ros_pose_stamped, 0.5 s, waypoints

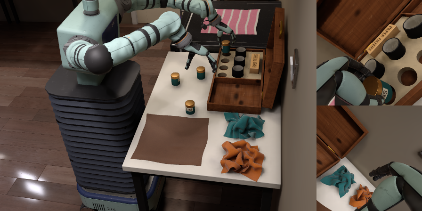R 524 -198 296, 0 0 -100, 100 0 0, 81, tips 13 -10 103, 18 89 104, 3 90 105. L 559 326 92, 0 0 -100, -100 -1 0, 34, tips 13 -15 105, 18 -61 105, 3 -62 105. Base. Camera 738 -1367 1087, -25 74 -62, 97 24 -10
right_pose: {position: {x: 0.5240, y: -0.1984, z: 0.2957}, orientation: {x: -0.707, y: -0.707, z: 0.001, w: 0.000}}
right_gripper: {position: 0.0806}
right_thumb: {thumb_x: 0.0126, thumb_y: -0.0103, thumb_z: 0.1033}
right_index: {index_x: 0.0178, index_y: 0.0890, index_z: 0.1043}
right_middle: {middle_x: 0.0034, middle_y: 0.0896, middle_z: 0.1053}
left_pose: {position: {x: 0.5594, y: 0.3262, z: 0.0917}, orientation: {x: 0.712, y: -0.702, z: -0.001, w: 0.002}}
left_gripper: {position: 0.0341}
left_thumb: {thumb_x: 0.0130, thumb_y: -0.0149, thumb_z: 0.1045}
left_index: {index_x: 0.0182, index_y: -0.0612, index_z: 0.1053}
left_middle: {middle_x: 0.0035, middle_y: -0.0621, middle_z: 0.1052}
base: {forward: 0.0000, left: 0.0000, turn_left: 0.000}

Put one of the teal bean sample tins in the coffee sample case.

right_pose: {position: {x: 0.5238, y: -0.1986, z: 0.2958}, orientation: {x: -0.707, y: -0.707, z: 0.001, w: 0.000}}
left_pose: {position: {x: 0.5625, y: 0.3292, z: 0.0807}, orientation: {x: 0.712, y: -0.702, z: -0.001, w: -0.001}}
left_gripper: {position: 0.0193}
left_thumb: {thumb_x: 0.0141, thumb_y: -0.0317, thumb_z: 0.1013}
left_index: {index_x: 0.0172, index_y: -0.0511, index_z: 0.1032}
left_middle: {middle_x: 0.0031, middle_y: -0.0558, middle_z: 0.1041}
